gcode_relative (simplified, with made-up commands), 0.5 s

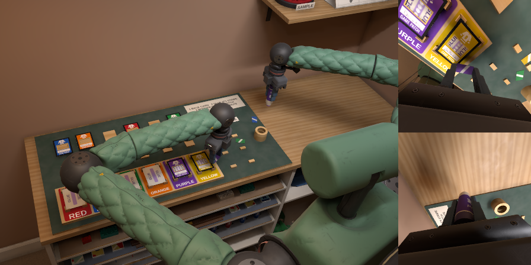R 724 -481 122, 0 0 -100, -98 22 0, 29. L 604 -101 68, 0 0 -100, 33 -94 0, 38. Base. Camera -132 600 1163, 55 -46 -69, -58 -81 7

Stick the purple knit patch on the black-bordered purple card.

T1 G91 G1 X0.0 Y0.0 Z0.0 A0.0 B0.0 C0.0 S21.1
T2 G91 G1 X35.9 Y90.5 Z-0.7 A-0.3 B0.0 C-20.8 S35.9
